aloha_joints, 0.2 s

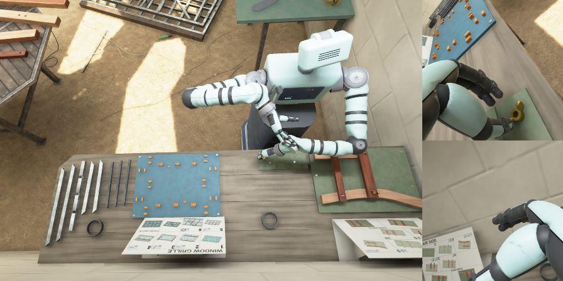R joints 75 90 -16 138 -114 66 -70, 375 -118 1336, 23 91 -34, 97 -25 -1, 81, tips 13 -10 103, 18 89 104, 3 90 105. L joints 77 18 -77 103 75 -65 41, 336 -153 902, -1 1 -100, -18 98 1, 25, tips 12 -21 104, 20 -59 105, 5 -58 105. Torso joints 263. Base. Camera 707 -390 2136, -36 -4 -93, 1 100 -5
[1.339, 0.311, -1.343, 1.794, 1.305, -1.126, 0.723, 0.31, 0.012, -0.021, 0.104, 0.020, -0.059, 0.105, 0.005, -0.058, 0.105, 1.309, 1.567, -0.288, 2.412, -1.996, 1.150, -1.227, 1.00, 0.013, -0.010, 0.103, 0.018, 0.089, 0.104, 0.003, 0.090, 0.105, 0.263, 0.000, 0.000, 0.000]

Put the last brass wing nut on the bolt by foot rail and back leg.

[1.335, 0.307, -1.343, 1.788, 1.297, -1.122, 0.720, 0.31, 0.012, -0.021, 0.104, 0.020, -0.058, 0.105, 0.005, -0.058, 0.105, 1.308, 1.567, -0.287, 2.411, -1.996, 1.149, -1.227, 1.00, 0.013, -0.010, 0.103, 0.018, 0.089, 0.104, 0.003, 0.090, 0.105, 0.263, 0.000, 0.000, 0.000]
